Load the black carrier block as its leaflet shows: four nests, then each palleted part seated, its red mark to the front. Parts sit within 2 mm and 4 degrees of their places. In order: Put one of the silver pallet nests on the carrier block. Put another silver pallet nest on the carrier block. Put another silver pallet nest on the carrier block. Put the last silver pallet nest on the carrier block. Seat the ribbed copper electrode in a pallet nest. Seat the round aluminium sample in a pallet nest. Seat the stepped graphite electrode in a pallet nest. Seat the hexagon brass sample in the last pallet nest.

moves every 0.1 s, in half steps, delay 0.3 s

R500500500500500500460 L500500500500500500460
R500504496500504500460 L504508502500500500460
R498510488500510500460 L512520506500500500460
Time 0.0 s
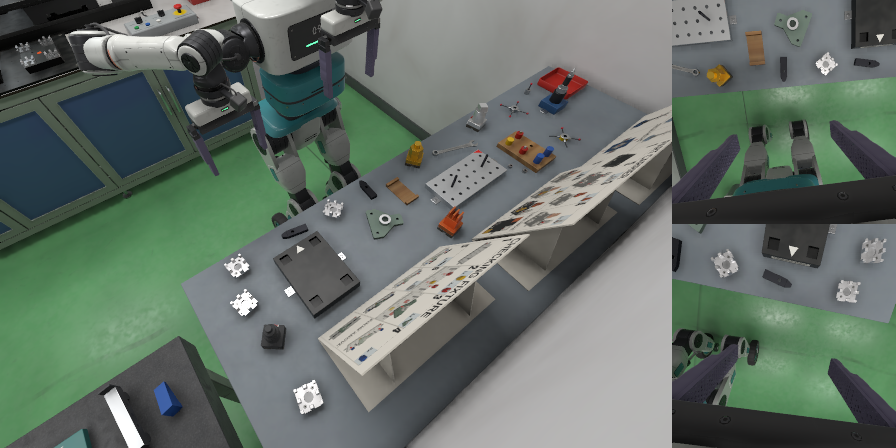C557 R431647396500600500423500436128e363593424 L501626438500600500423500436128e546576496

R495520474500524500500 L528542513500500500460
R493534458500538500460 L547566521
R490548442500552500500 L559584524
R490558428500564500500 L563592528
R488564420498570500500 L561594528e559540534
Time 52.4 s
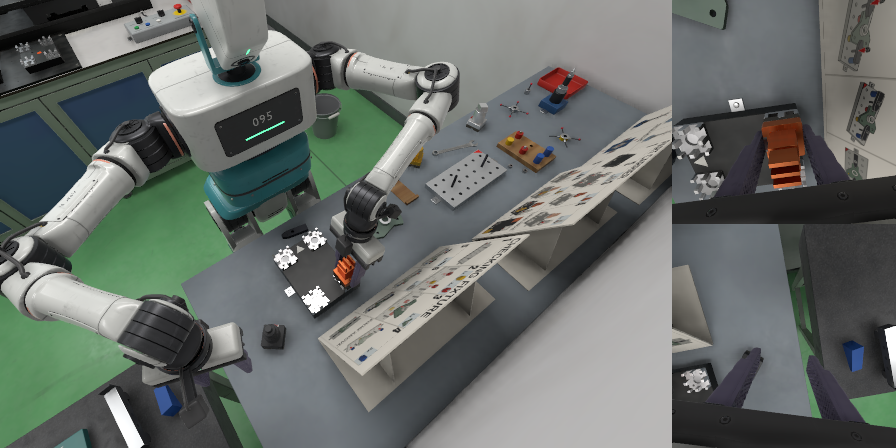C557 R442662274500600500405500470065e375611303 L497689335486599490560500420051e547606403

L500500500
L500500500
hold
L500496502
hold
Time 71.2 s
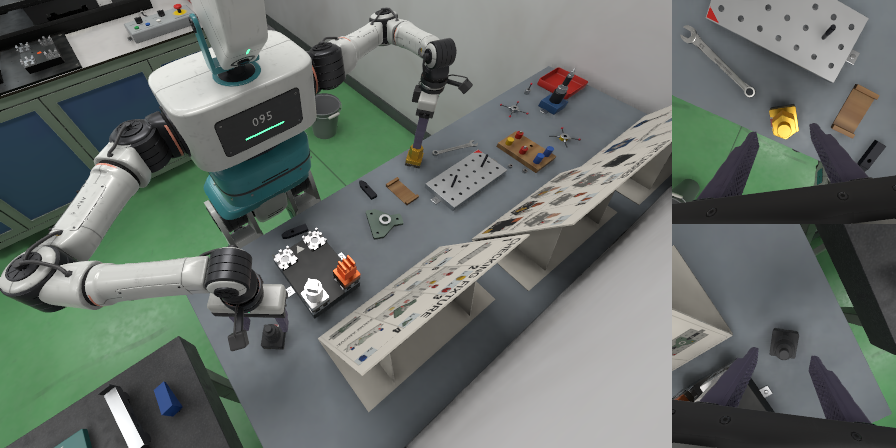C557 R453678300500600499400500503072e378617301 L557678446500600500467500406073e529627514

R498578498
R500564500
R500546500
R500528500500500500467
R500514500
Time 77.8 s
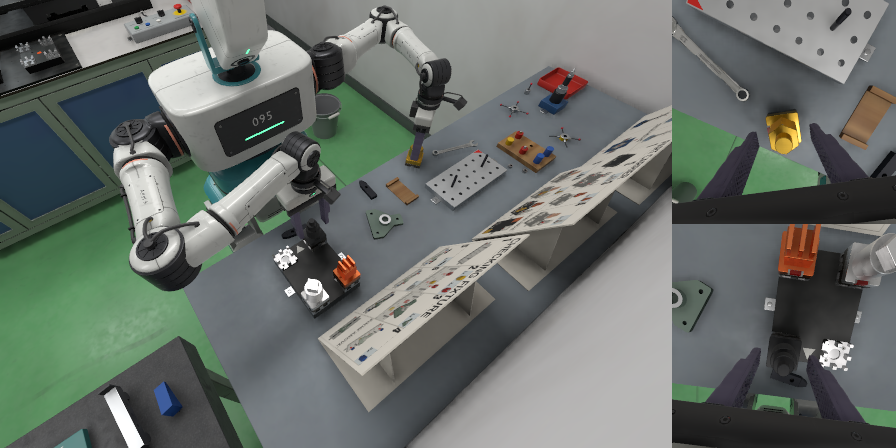C557 R476673363500600499420500440066e424613309 L557695446499600500467500406073e528626515

R485466396e431484478 L500512500
R485478390e431496480 L502506500
R485490388e434486486 L500502500
R485494386e442484492
R485496386e450496493
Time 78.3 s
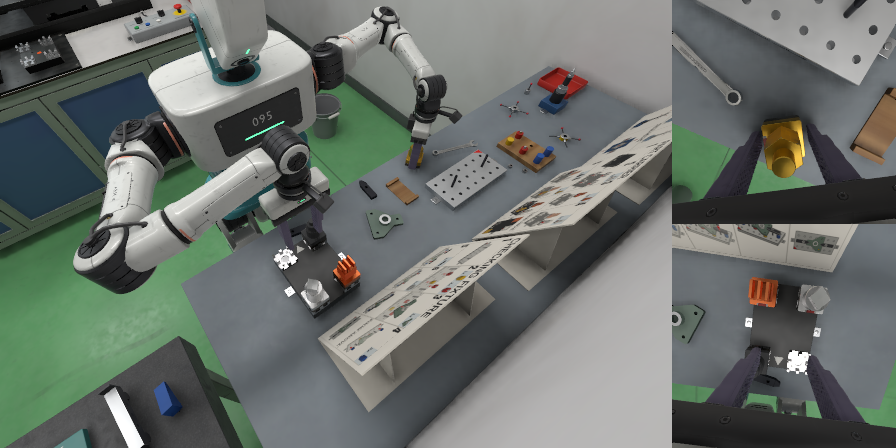C557 R473660342500600500420500441066e411607305 L557702446499600500468500405054e528626515

R483500386
R483500388
R485500392
R489504410
R492510432
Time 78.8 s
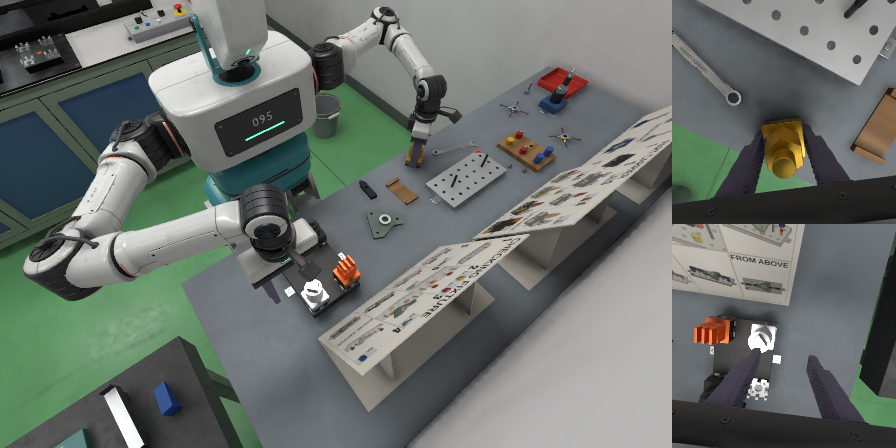C557 R468658308500600500420500441066e395607302 L557702446500600500468500405051e528626515

R495516460
R498518484
R500512496
hold
hold
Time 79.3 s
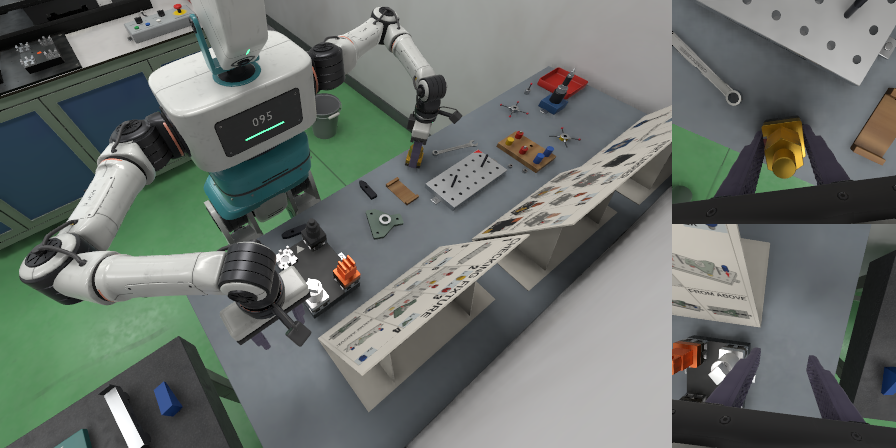C557 R466661292500600500420500441066e393609302 L557702446500600500468500405051e528626515

L498488500
L498470500
L500438496
L496408490
L489398480500496498500
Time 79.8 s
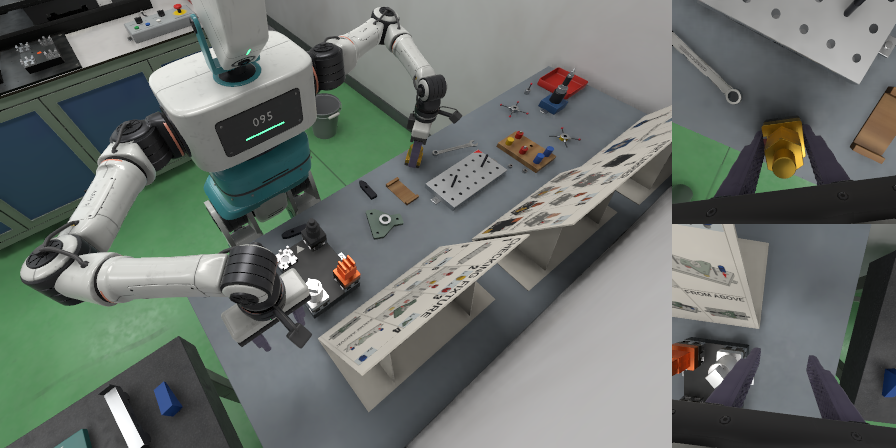C557 R466662292500600500420500441066e393609301 L556700446499600500468500405051e528626515

R500502500 L483402472500494498500e531504477
L477412465500492500500
L473420457500490500500
L465426449500488500500
R498500500 L458432439500486500500
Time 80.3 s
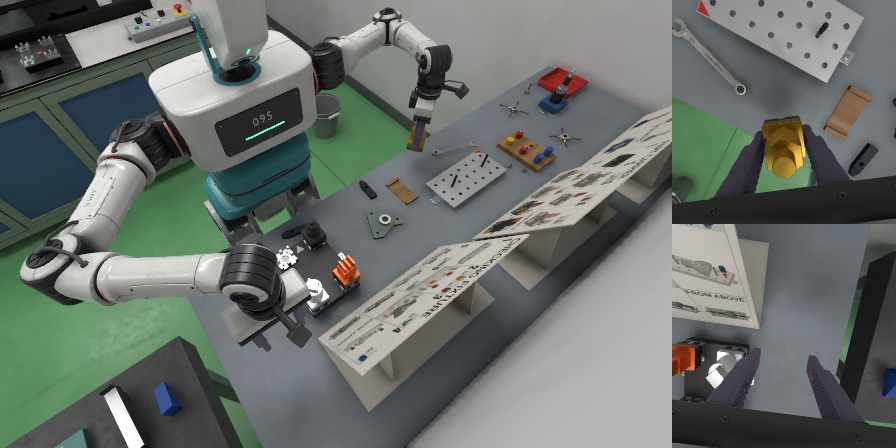C557 R466662292500600500420500441066e393609301 L553678442500600500471500404051e531626513

L454440431500484500500
L450446425498482500500
L444452418498480500500
L439460412498480500500
L435466408498480502500e541444383
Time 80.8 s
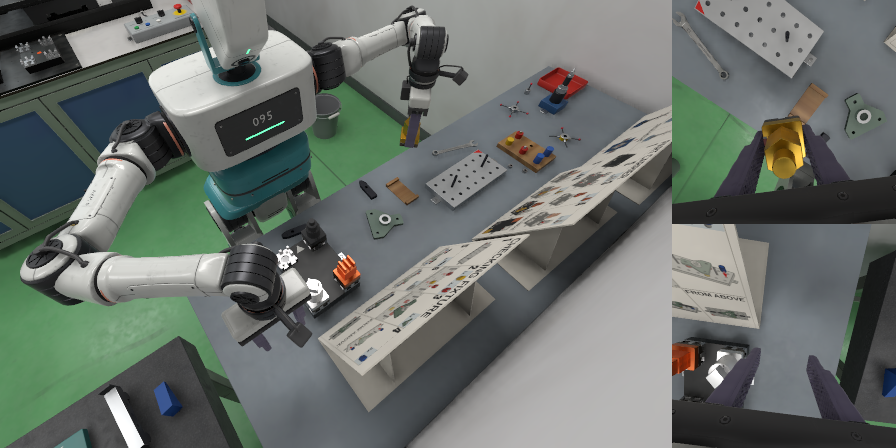C557 R466662292500600500420499441066e393609301 L543660426500600501484501401051e547619498

L433470404498478502500e531444381
L433476402498476500500e516442375
L433482400498476500500e504448374
L433484400498476500500e492456376
L431488402498476500500e481462379
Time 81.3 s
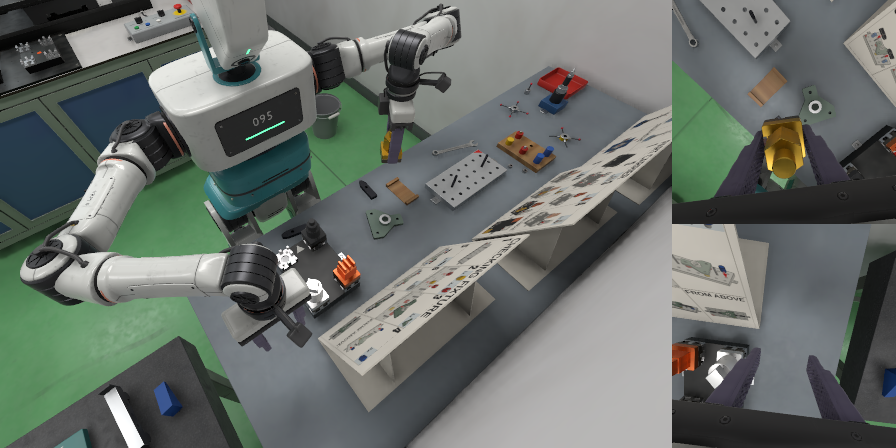C557 R466662292500600499420499441066e393609301 L525652401500600501504501400051e561606467

L429492404498476500500e469464383
L425494406496476500500e461468391
L418494414496476500500e451468397
L408494425498478502500e441470404
L398494439498478502500e435472412
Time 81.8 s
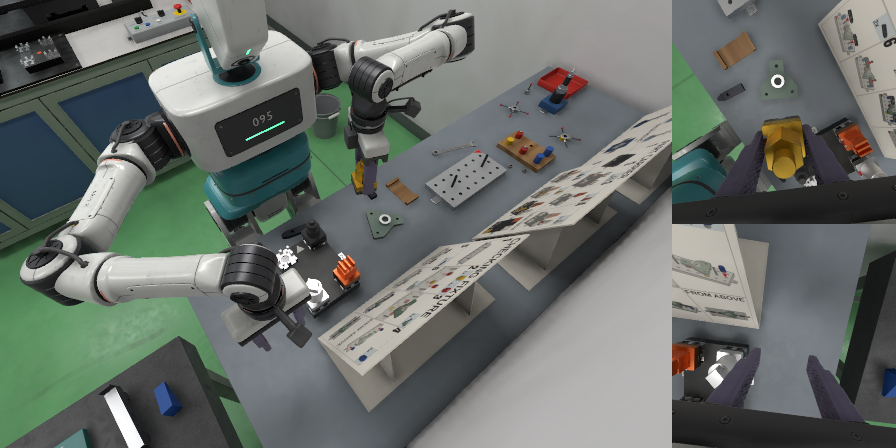C557 R466662292500600499420500441066e393609301 L504650372500600501529501404051e555592426

L393500453498478500500e432474422
L395512463496480500500e430480430
L403524467496482500500e432492436
L417538470498484502500e440504444
L429554474498486502500e449514451
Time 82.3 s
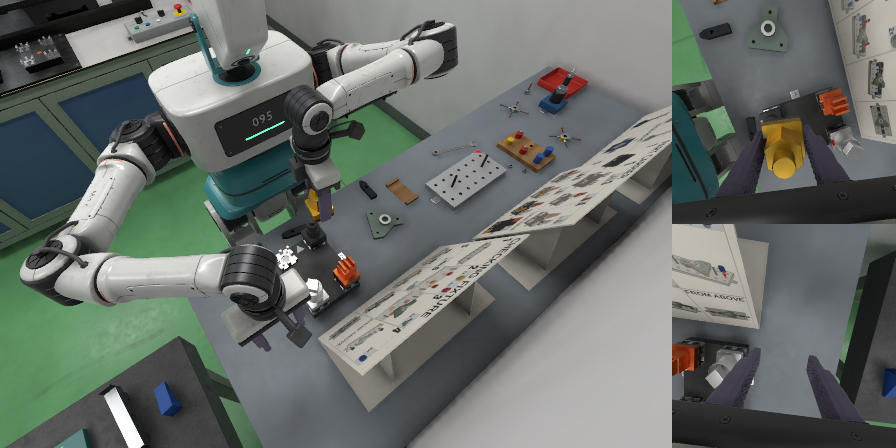C557 R466662292500600500420500441066e393609301 L479652358500600501546501411051e540587405

L445570480498488502500e459526457
L458582483498490500500e465534461
L474588487e477540469
L486582492498498502500e487538478
L496558496e496528488
